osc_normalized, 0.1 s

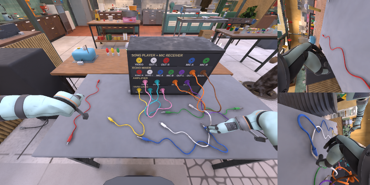R 389 -379 35, 45 19 -87, -29 95 6, 14, tips 14 21 91, 14 58 92, 5 37 62. L 475 330 117, 6 52 -85, -100 4 -5, 13, tips 14 -21 91, 14 -58 92, 6 -37 62. Base. Head 0 35. Camera 175 -1 521, 70 0 -71, 0 -100 0

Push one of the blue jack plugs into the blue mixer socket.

[-0.007, -0.002, -0.052, -0.002, 0.044, -0.018, 0.66, 0.000, 0.000, 0.000, 0.000, 0.000, 0.000, 0.000, 0.000, 0.000, 0.000, 0.000, 0.000, 0.000, 0.000, 0.000, 0.66, 0.000, 0.000, 0.000, 0.000, 0.000, 0.000, 0.000, 0.000, 0.000, 0.000, 0.000, 0.000, 0.000, 0.000]
